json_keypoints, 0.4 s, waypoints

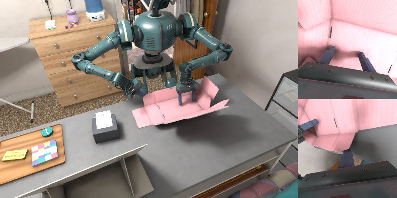R 388 -181 43, -6 64 -76, 6 -76 -65, 0. L 483 56 19, 24 1 -97, 7 -100 0, 75. Base. Camera 1260 -352 805, -73 17 -66, 25 97 -3
{"right": {"points": [394.4, -258.7, 135.0, 387.1, -173.9, 49.8, 388.3, -189.1, 36.9]}, "left": {"points": [454.1, 54.2, 135.3, 486.7, 8.6, 19.1, 479.8, 103.1, 18.7]}, "base": [0.0, 0.0, 0.000]}

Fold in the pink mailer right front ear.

{"right": {"points": [441.3, -241.0, 153.9, 433.0, -157.0, 67.9, 434.4, -172.5, 55.0]}, "left": {"points": [454.4, 53.9, 115.4, 486.9, 8.6, -1.0, 479.7, 103.1, -1.2]}}
